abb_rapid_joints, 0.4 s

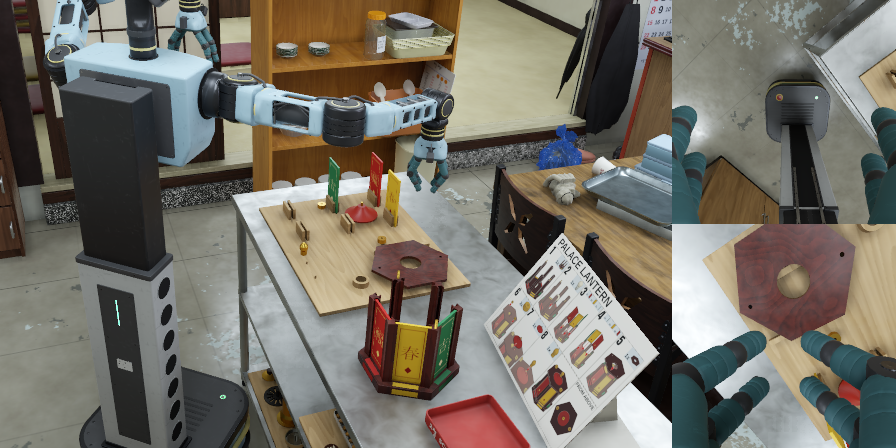R joints 81 105 -87 81 -87 85 54, 294 -659 258, 0 0 -100, -20 98 0, 22, tips 19 -19 131, 19 19 131, -19 19 131, -19 -19 131. L joints 119 32 -95 96 -65 97 -25, 441 92 442, 0 0 -100, 0 -100 0, 112, tips 19 66 131, 19 -66 131, -19 -66 131, -19 66 131. Torso joints 809. Base. Camera -1367 -952 1126, 82 26 -52, 33 -94 5
T_ROB_R: MoveAbsJ [81.1,105.0,-86.8,81.2,-87.1,84.9,54.4], vmax, fine, tool0;
T_ROB_R: g_MoveTo 22.0;
T_ROB_R: Set_thumb [18.7,-19.2,130.9];
T_ROB_R: Set_index [18.6,19.0,130.8];
T_ROB_R: Set_middle [-18.6,19.2,130.9];
T_ROB_R: Set_ring [-18.6,-18.7,130.9];
T_ROB_L: MoveAbsJ [118.5,31.6,-95.2,96.2,-64.8,97.2,-24.8], vmax, fine, tool0;
T_ROB_L: g_MoveTo 111.7;
T_ROB_L: Set_thumb [18.6,66.1,131.0];
T_ROB_L: Set_index [18.6,-66.1,131.1];
T_ROB_L: Set_middle [-18.6,-66.1,131.0];
T_ROB_L: Set_ring [-18.6,66.1,131.0];
Set_torso [808.6];
Set_base [0.0,0.0,0.0];

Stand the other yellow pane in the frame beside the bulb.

T_ROB_R: MoveAbsJ [80.2,89.1,-83.0,80.4,-89.7,87.1,52.8], vmax, fine, tool0;
T_ROB_R: g_MoveTo 22.1;
T_ROB_R: Set_index [18.6,19.1,130.8];
T_ROB_R: Set_middle [-18.6,19.3,130.8];
T_ROB_R: Set_ring [-18.6,-18.9,130.9];
T_ROB_L: MoveAbsJ [118.6,31.6,-95.1,96.3,-64.7,97.2,-24.8], vmax, fine, tool0;
Set_base [-0.1,0.0,0.0];
